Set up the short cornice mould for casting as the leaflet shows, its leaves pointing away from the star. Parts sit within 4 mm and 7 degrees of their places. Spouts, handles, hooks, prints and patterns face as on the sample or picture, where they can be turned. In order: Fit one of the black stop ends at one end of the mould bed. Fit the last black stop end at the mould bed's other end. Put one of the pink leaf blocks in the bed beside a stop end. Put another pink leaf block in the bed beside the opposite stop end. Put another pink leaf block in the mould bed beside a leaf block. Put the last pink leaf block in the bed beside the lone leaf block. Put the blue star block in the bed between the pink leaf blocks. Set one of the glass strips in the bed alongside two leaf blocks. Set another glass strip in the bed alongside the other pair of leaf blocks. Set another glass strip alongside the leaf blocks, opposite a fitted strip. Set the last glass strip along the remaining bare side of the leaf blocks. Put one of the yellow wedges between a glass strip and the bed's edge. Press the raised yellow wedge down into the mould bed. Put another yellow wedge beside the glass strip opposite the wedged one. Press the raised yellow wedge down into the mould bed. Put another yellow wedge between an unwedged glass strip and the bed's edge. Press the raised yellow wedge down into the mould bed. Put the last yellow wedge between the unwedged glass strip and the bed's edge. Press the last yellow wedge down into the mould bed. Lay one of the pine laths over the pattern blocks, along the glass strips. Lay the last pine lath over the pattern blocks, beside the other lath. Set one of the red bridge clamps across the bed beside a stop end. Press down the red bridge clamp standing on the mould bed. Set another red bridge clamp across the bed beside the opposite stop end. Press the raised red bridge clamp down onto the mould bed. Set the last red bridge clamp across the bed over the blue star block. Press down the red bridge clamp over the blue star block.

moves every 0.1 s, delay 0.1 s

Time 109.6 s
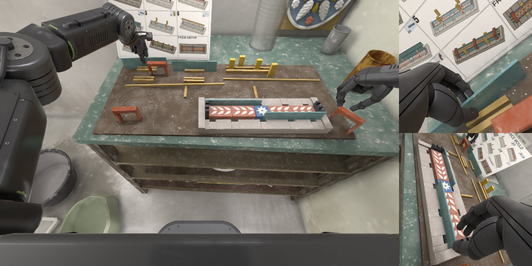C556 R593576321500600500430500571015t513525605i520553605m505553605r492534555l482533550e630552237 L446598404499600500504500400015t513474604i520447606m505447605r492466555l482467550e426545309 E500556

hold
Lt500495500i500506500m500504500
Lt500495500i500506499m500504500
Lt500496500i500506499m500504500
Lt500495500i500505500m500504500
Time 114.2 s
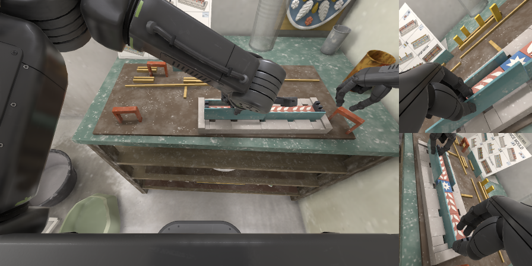C556 R593576321500600500430500571015t513525605i520553605m505553605r492534555l482533550e630552237 L527589328500600504504504400000t513467604i520456606m505455605r491464547l482465543e458516304 E500556

L499501501
hold
hold
hold
L499499502
L500499504
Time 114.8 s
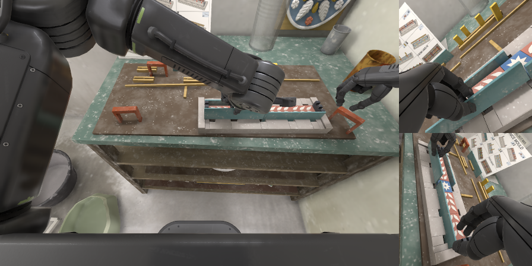C556 R593576321500600500430500571015t513525605i520553605m505553605r492534555l482533550e630552237 L527590329500600505504505400000t513467604i520456606m505455605r491464547l482465543e457518305 E500556

L501499503501499500500
L502501501e502509504
L502504500e500514506
L500507500e499516507
L499509499
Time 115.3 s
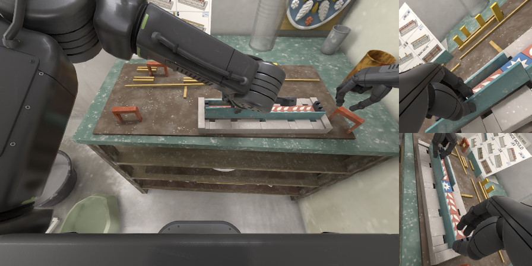C556 R593576321500600500430500571015t513525605i520553605m505553605r492534555l482533550e630552237 L528591331500600506505506400000t513467604i520456606m505455605r491464547l482465543e458521307 E500556

L499509499
L499509499
L499508499e499511504
L499505499
L499502499
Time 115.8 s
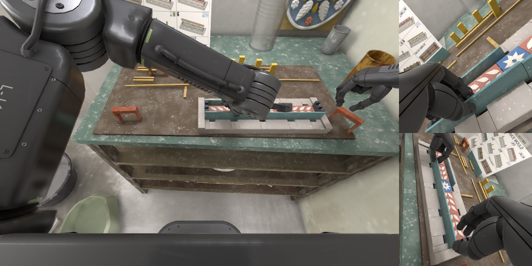C556 R593576321500600500430500571015t513525605i520553605m505553605r492534555l482533550e630552237 L528596331500600506505506400000t513467604i520456606m505455605r491464547l482465543e458526308 E500556

hold
hold
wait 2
R490500506500502500500 L499500499t501492497i498505498m500504498
R480501514501504500500 Lt499500500i500501500m500501500
R467503525501507500500 Lt500501500i500499500m500499500
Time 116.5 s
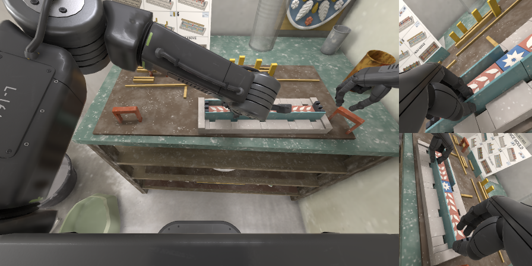C556 R593576321500600500430500571015t513525605i520553605m505553605r492534555l482533550e630551238 L528596331500600506505506400000t513467604i520456606m505455605r491464547l482465543e457527309 E500556

R457504533502510501500 Lt500501500i500498500m500498500
R450505537502512501500e491473543 Lt500501500i500497500m500497500
R448505539502512501500 L499498499t500502500i500497500m500497500
R448504539503512501500 L498489499t500506500i500493500m500494500r500500502l500500501e499488496
R448504539503512501500 L494479498500502499500t500505500r500501503l500502505e493479493
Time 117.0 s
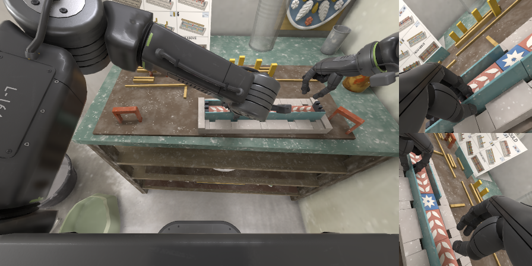C556 R575579336499600501441499581015t513525605i520553605m505553605r492534555l482533550e627542253 L528596330500600506505506400005t512470605i520453606m505452605r491464547l482465543e458527309 E500556

R447505539503512502500 L476475497499506500500m500497500r500501506l500501504e470480495
R447504539503512502500 L456478495499511500500r500501505l500501502e445484495
R446504540503513501500 L440483494499514500500l501501502
R446505540503513501500 L434486493499516500500r500500502l501501503
R447505539503513501500e452487550 L433487493498516500500r500500502l501501502
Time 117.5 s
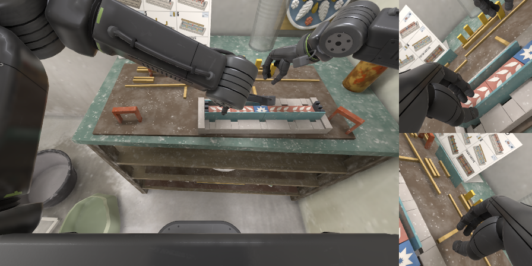C556 R552581353498600504457496590015t513525605i520553605m505553605r492534555l482533550e615531277 L515588329501600505494505400015t512474605i520447606m505447605r491466553l481467547e442519306 E500556

R448505539503512501500e449489546 L433488493498516501500l500500502
R448504539503512501500 L433488492498516501500
R447504540503512500500 L433488492499517501500e422509453
R447505540503513500500 L433488492499517501500e426514446
R447505540503513500500 L434488493499516501500e432520441
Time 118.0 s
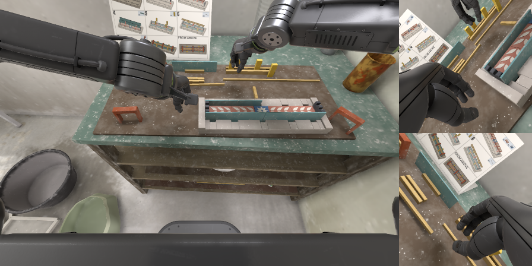C557 R530584371498600506475493597015t513525605i520553605m505553605r492534555l482533550e593527297 L487582327501600503470503405015t512475605i520447606m505447605r491466555l482467550e406520292 E500556

R448504539503513501500 L434488493499516501500e440527438
R449505539503512501500 L434488493499516501500e449531436
R450506538504512500500 L434488493499517501500
R453508536504511500500 L435488493499517501500
R463511528503509500500 L436490493498516501500
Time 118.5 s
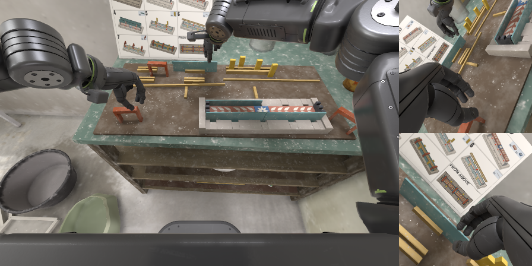C556 R508586389499600509493491599015t513525605i520553605m505553605r492534555l482533550e564532309 L458577324501600502447502415015t512475605i520447606m505447605r491466555l482467550e380532265 E500556

R474513520502507500500 L439492494498515501500
R487510510 L451498494499513501500
L465504495499509501500
L480505497499505501500
hold
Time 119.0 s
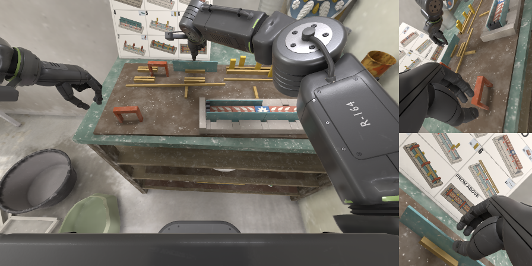C556 R497591398501599511503489599015t513525605i520553605m505553605r492534555l482533550e544541311 L434575322501600500430501428015t512475605i520447606m505447605r491466555l482467550e373545247 E500556

L498501500500501501500
hold
R501499499 L501499499
hold
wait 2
R502499499 L502499499
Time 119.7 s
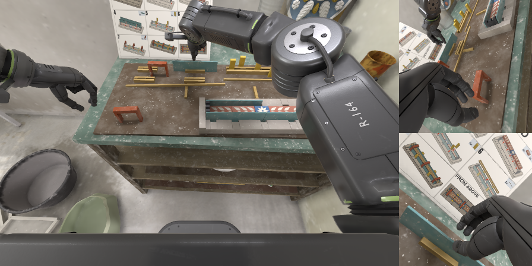C556 R497591398501599512503488599015t513525605i520553605m505553605r492534555l482533550e544541311 L431576322500600500429500430015t512475605i520447606m505447605r491466555l482467550e373546246 E500556

R503499498 L503499499
hold
hold
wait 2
R501507499e500509500
R501515499501500501500e501517503
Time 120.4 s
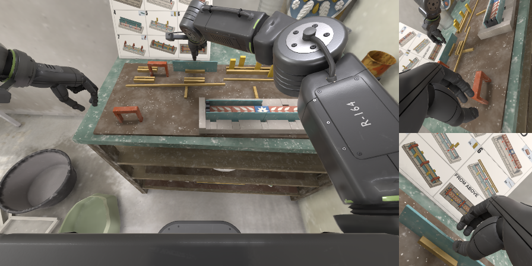C556 R497591398501599512503488599015t513525605i520553605m505553605r492534555l482533550e545541311 L432576322500600500429500430015t512475605i520447606m505447605r491466555l482467550e373546247 E500556

R501520499e502520502
R501519499e500519502
R501513499e499515501
hold
hold
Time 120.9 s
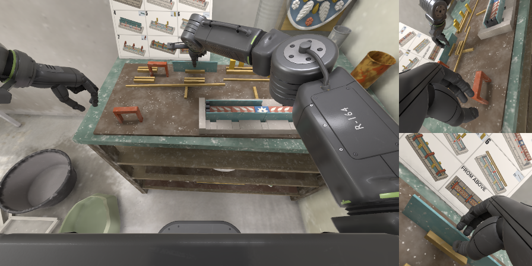C556 R497598398500599512503488599015t513525605i520553605m505553605r492534555l482533550e546548312 L432576321500600500429500430015t512475605i520447606m505447605r491466555l482467550e373546246 E500556

hold
hold
Rt500505500i500495500m500495500
hold
Rt500505500i500495500m500494500
Rt500505500i499494500m500494500
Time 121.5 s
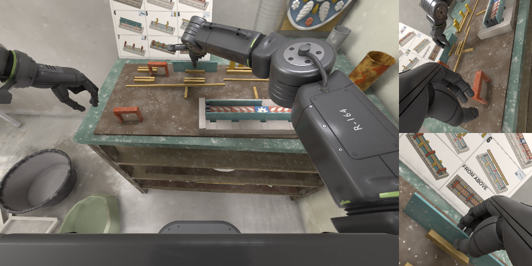C556 R497599398500599513503487599007t513529605i520549605m505549606r492534555l482533550e546548312 L432576322500600500429500430015t512475605i520447606m505447605r491466555l482467550e373546246 E500556

Rt500505500i500495500m500494500
Rt500505500i500495500m500495500
R501494499t500505498i499498499m500498498
R501484499t501511495i498495497m500496496r499501498l500500498
R506472496t502517492i498493496m499493495r500500497
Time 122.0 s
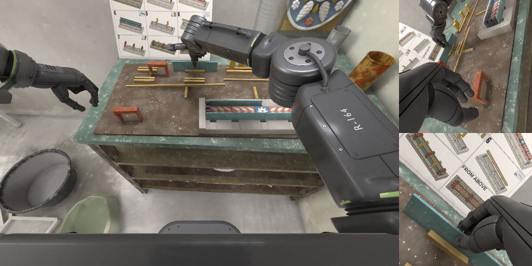C556 R497598398500599513503487599001t512531605i520545606m505545606r492534555l482533550e546548312 L432576322500600500429500430015t512475605i520447606m505447605r491466555l482467550e373546246 E500556

R515463489499500500500t502517493
R528465481m499492496r500500498l501500498
R542475472498500500500t502515494r500500498e557475495
R552486466497499500500r500500498l500500498e566478490
R557494462r500500498l500500498
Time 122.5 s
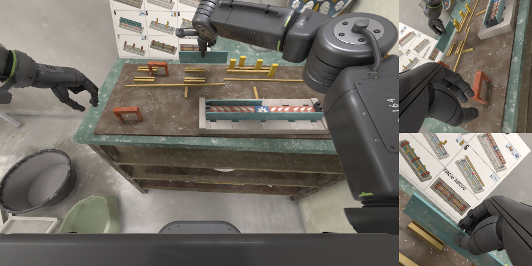C556 R505586393500599512503488599000t513533604i520545605m505545605r492534552l483533547e559539311 L432576321500600500429500430015t512475605i520447606m505447605r491466555l482467550e373546246 E500556

R558497461496499500500
R558498461496500500500r500500498l500500498
R558498461496500500500
R558498461496500500500e556497468
R558499461e553497464
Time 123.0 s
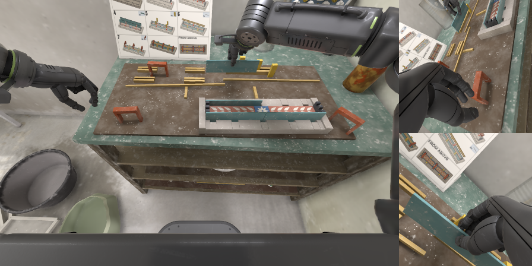C556 R532584375500600508502492600000t513533604i521545605m505545605r492533549l482533545e589535302 L431576322500600500429500430015t512475605i520447606m505447605r491466555l482467550e372546246 E500556

R557498461496499500500i498492497r499501499l500501499
R557498461
R557498462496499500500
R557499463496500500500
R556501463r500501499l500501499
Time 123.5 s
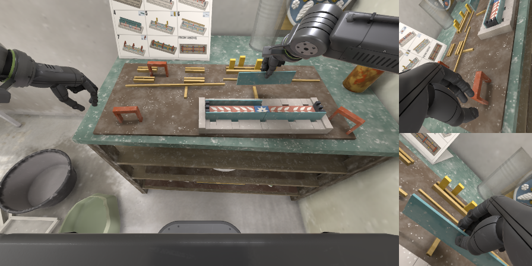C556 R554583360500600504501496600000t513533604i521544605m505545605r491534548l482534544e611535284 L431576322500600500429500430015t512475605i520447606m505447605r491466555l482467550e372546247 E500556

R548505467497500499500
R537509475
R524509484
R512506492498500500500
hold
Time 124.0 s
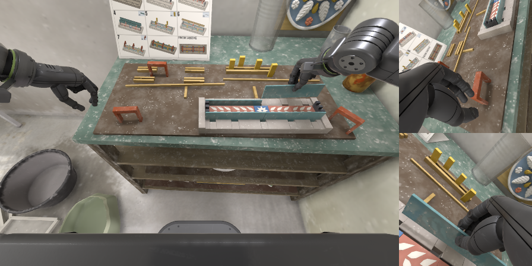C556 R573586348500600501501499600000t513533604i521544605m505545605r491535547l482535543e623541267 L431576322500600500429500430015t512475605i520447606m505447605r491466555l482467550e372546247 E500556

hold
hold
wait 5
R500504498503501500500
R499507496506501500500
R500509494508502501500
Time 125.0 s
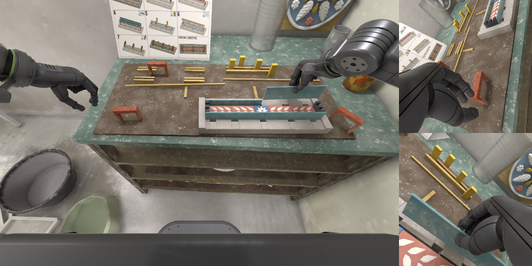C556 R574587347500600500501500600000t513533604i521544605m505545605r491535547l482535543e624542266 L431576322500600500429500430015t512475605i520447606m505447605r491466555l482467550e372546247 E500556

R500508493508502501500
R500507493
R499505494503501501500
R499503496
hold
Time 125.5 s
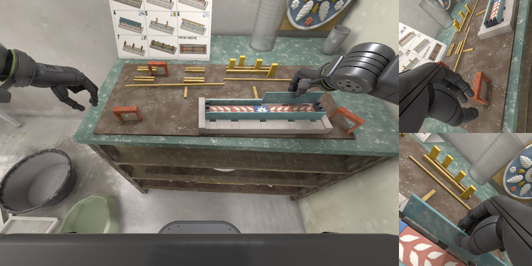C556 R574590345499600510503490599000t513533604i521544605m505545605r491535547l482535543e626545262 L431576322500600500429500430015t512475605i520447606m505447605r491466555l482467550e372546247 E500556

hold
hold
R501499496
R500498494500500499500t503516494i497492496m500493497r500501500
R499499494
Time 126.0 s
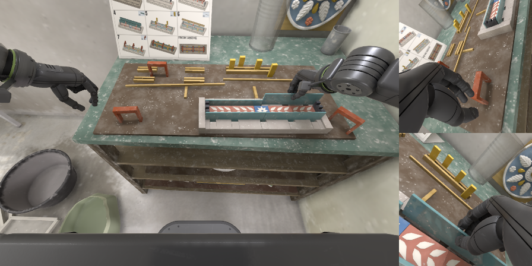C556 R574591344499599510504490599000t513533604i521544605m505545605r491535547l482535543e626545261 L431576322500600500429500430015t512475605i520447606m505447605r491466555l482467550e372546247 E500556

R497500496e499497502
R498504498e499498502
R499507499e499498502
R500509499
R500509499
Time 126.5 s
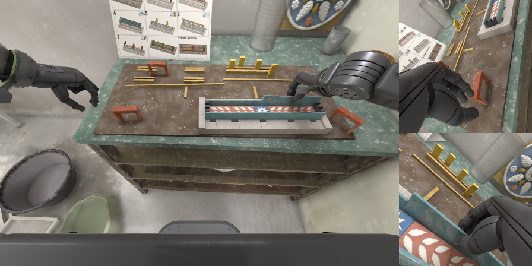C556 R573593343500600510504490599000t513533604i520545605m506545605r492536547l482535543e626544261 L431576322500600500429500430015t512475605i520447606m505447605r491466555l482467550e372546247 E500556

R500509499
R500508499
R500505499
R500502499
hold
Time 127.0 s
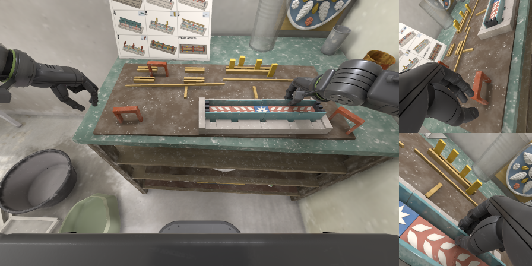C556 R573596343499600510504490599000t513533604i520545605m506545605r492536547l482535543e626545261 L431576322500600500429500430015t512475605i520447606m505447605r491466555l482467550e372546247 E500556

hold
R501500499t502512496i498494498m499494497
R501501499t501504499i499498499m500498499
Rt500499500i500501500m500501500
Rt500499500
Rt500498500i500502500m500502500
R500498499t500498500i500502500m500503500
R500488499t500494500i500506500m500507500r500499501l500500501
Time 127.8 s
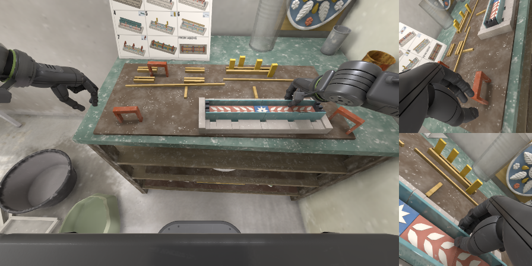C556 R573597343499599510504490599003t513531605i520546605m506547606r492536547l482535543e626545261 L431576322500600500429500430015t512475605i520447606m505447605r491466555l482467550e372546247 E500556

R500478502t500490500i500509500m500510500
R499474518499498500500t500492500i500508500m499508500r500498505l501498504
R499477537498497500500r500499504l501497504
R498484552497496500500l501499504
R498489560497496500500i500501500r500500502l500500503e474485545
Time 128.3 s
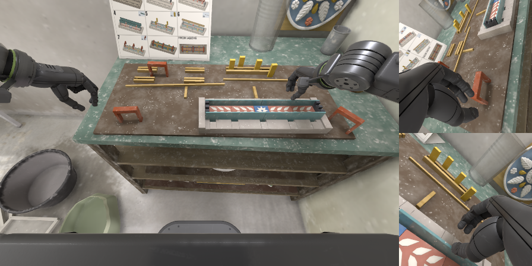C556 R573589349499600509502491600022t513522604i520556605m506557606r492534551l482533546e624543265 L431576322500600500429500430015t512475605i520447606m505447605r491466555l482467550e372546247 E500556

R498493563497496500500e469485547
R499494564497496499500r500500502e464490549
R499496563497496499500l500500501e461496547
R498499559498496499500r500500502
R498504547499497499500
